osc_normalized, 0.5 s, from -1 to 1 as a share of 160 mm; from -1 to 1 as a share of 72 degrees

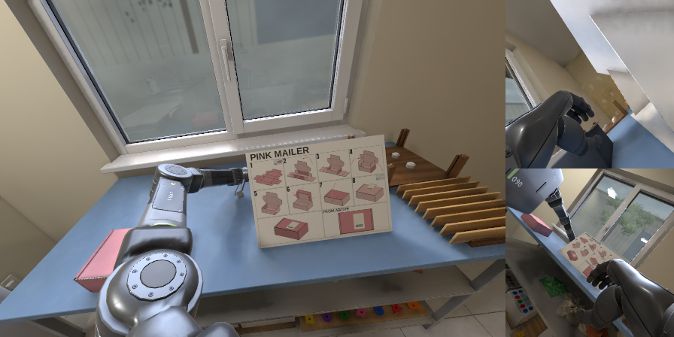R 406 -190 110, 2 62 -79, 3 79 62, 52, tips 15 13 124, 21 80 125, 4 80 125, -13 81 122, -27 83 110. L 543 501 77, 75 -46 -47, -29 40 -87, 35, tips 15 -22 125, 21 -72 125, 4 -72 125, -12 -72 121, -27 -74 109. Base. Head 54 29. Camera 120 75 519, 44 71 -55, 80 -59 -12

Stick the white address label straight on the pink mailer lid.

[0.000, 0.000, 0.000, 0.000, 0.000, 0.000, -0.09, 0.000, 0.000, 0.000, 0.000, 0.000, 0.000, 0.000, 0.000, 0.000, 0.000, 0.000, 0.000, 0.000, 0.000, 0.000, 0.191, -0.112, 0.000, -0.011, -0.002, 0.006, 0.48, 0.004, -0.047, -0.010, 0.000, 0.028, -0.004, 0.000, 0.023, -0.003, 0.000, 0.016, 0.000, 0.000, 0.016, 0.000, 0.000, 0.000, 0.000, 0.000, 0.000]
